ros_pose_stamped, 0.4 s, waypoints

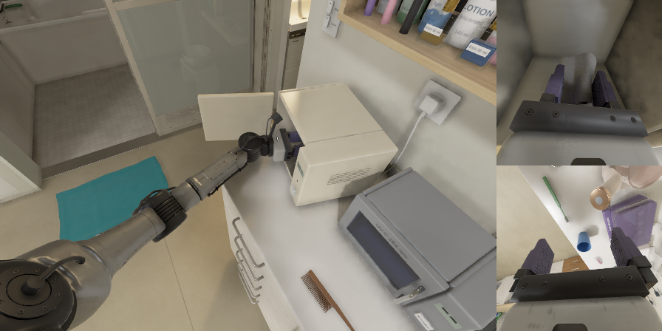R 360 -506 294, 0 0 -100, 88 -47 0, 94. L 701 348 75, 83 -56 -2, -56 -83 0, 45. Base. Head 49 52. Camera 210 57 644, 41 47 -78, 75 -66 0
right_pose: {position: {x: 0.3596, y: -0.5063, z: 0.2944}, orientation: {x: 0.857, y: 0.515, z: 0.002, w: 0.001}}
right_gripper: {position: 0.0940}
left_pose: {position: {x: 0.7009, y: 0.3480, z: 0.0750}, orientation: {x: 0.683, y: -0.207, z: 0.669, w: 0.205}}
left_gripper: {position: 0.0455}
base: {forward: 0.0000, left: 0.0000, turn_left: 0.000}
head: {pan: 0.848, tilt: 0.900}

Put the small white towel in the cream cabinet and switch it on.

left_pose: {position: {x: 0.6765, y: 0.3623, z: 0.0891}, orientation: {x: 0.691, y: -0.208, z: 0.663, w: 0.200}}
left_gripper: {position: 0.0595}
base: {forward: 0.0000, left: -0.0001, turn_left: 0.000}
